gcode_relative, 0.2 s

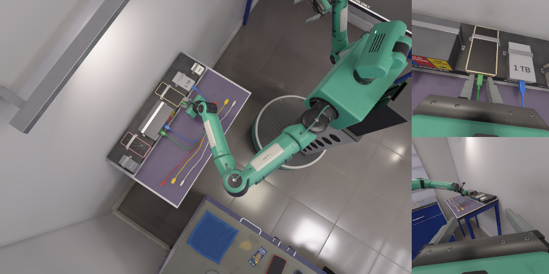R 440 -225 1055, 40 92 -7, 92 -40 -2, 110. L 599 488 903, 68 10 -73, 15 -99 0, 28. Base. Camera 243 712 2238, 11 -12 -99, -75 -66 -1

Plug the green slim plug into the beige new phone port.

T2 G91 G1 X-0.4 Y-0.1 Z1.1 A0.0 B0.0 C0.0 S31.8
